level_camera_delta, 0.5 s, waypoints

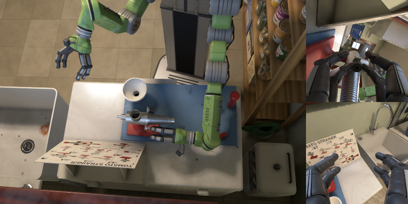R -430 1016 512, -45 58 -68, -84 0 55, 84, tips 18 -50 147, 18 50 147, -18 50 147, -18 -50 146. L -125 1297 322, -99 -3 16, -3 -94 -34, 36, tips 19 26 147, 18 -26 147, -18 -17 150, -18 18 150. Base. Camera 1424, -9 94 34, 99 10 0

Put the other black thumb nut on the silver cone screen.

R500500500500500500501t500499500i500500500m500500500r500500500 L496500500500499500499t500500500i500500500m500513496r500487496 B500500500
